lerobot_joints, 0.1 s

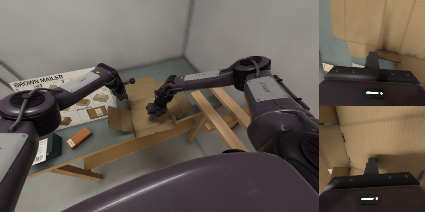R joints 79 40 -112 88 -41 9 140, 493 -105 16, 2 43 -90, -3 -90 -43, 0. L joints 83 -1 -113 40 -49 7 45, 679 1 62, 30 -17 -94, -95 3 -31, 0. Torso joints 749. Base. Head -20 54. Camera 124 -27 670, 54 -20 -81, -34 -94 0
{"right_j1.pos": 79.2, "right_j2.pos": 39.6, "right_j3.pos": -111.9, "right_j4.pos": 88.1, "right_j5.pos": -41.2, "right_j6.pos": 8.6, "right_j7.pos": 140.0, "right_grip.pos": 0, "left_j1.pos": 82.8, "left_j2.pos": -0.8, "left_j3.pos": -113.4, "left_j4.pos": 40.3, "left_j5.pos": -49.4, "left_j6.pos": 6.7, "left_j7.pos": 45.0, "left_grip.pos": 0, "t1.pos": 749.4, "forward.pos": 0.0, "left.pos": 0.0, "turn_left.pos": 0.0, "pan.pos": -20.1, "tilt.pos": 54.3}

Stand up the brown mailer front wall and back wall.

{"right_j1.pos": 78.5, "right_j2.pos": 39.0, "right_j3.pos": -112.3, "right_j4.pos": 87.3, "right_j5.pos": -41.0, "right_j6.pos": 8.6, "right_j7.pos": 139.9, "right_grip.pos": 0, "left_j1.pos": 82.4, "left_j2.pos": -1.1, "left_j3.pos": -113.5, "left_j4.pos": 39.7, "left_j5.pos": -48.9, "left_j6.pos": 6.4, "left_j7.pos": 45.0, "left_grip.pos": 0, "t1.pos": 748.9, "forward.pos": 0.1, "left.pos": -0.1, "turn_left.pos": 0.0, "pan.pos": -20.1, "tilt.pos": 54.3}
